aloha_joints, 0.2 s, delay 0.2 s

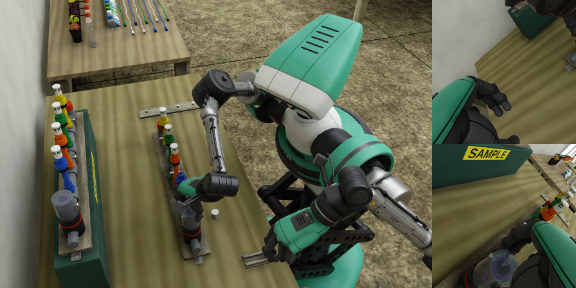R joints 137 -11 -109 66 105 -115 146, 518 51 127, 1 -4 -100, 17 -98 4, 42, tips 12 16 124, 24 73 126, 6 73 126, -10 43 56, -22 42 51. L joints -14 88 77 122 102 -93 19, 418 334 244, 0 0 -100, -97 25 0, 35, tips 15 -22 124, 24 -72 125, 6 -72 125, -10 -40 66, -22 -39 59. Torso joints 117. Base. Camera 783 713 1001, -34 -66 -67, -88 47 -1
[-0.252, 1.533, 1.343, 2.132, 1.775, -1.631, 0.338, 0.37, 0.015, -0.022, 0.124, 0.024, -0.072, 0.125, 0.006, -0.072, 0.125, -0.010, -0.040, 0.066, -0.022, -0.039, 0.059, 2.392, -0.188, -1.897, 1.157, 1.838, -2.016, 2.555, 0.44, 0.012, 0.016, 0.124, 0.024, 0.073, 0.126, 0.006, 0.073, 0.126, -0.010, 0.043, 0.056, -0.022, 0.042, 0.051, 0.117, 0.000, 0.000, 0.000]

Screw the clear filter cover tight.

[-0.250, 1.538, 1.345, 2.131, 1.777, -1.633, 0.341, 0.37, 0.015, -0.021, 0.124, 0.024, -0.073, 0.125, 0.006, -0.072, 0.126, -0.010, -0.040, 0.065, -0.021, -0.039, 0.059, 2.377, -0.084, -1.805, 1.347, 1.656, -1.952, 2.361, 0.51, 0.012, 0.011, 0.124, 0.024, 0.078, 0.126, 0.006, 0.078, 0.126, -0.010, 0.042, 0.057, -0.021, 0.042, 0.051, 0.116, 0.000, 0.000, 0.000]
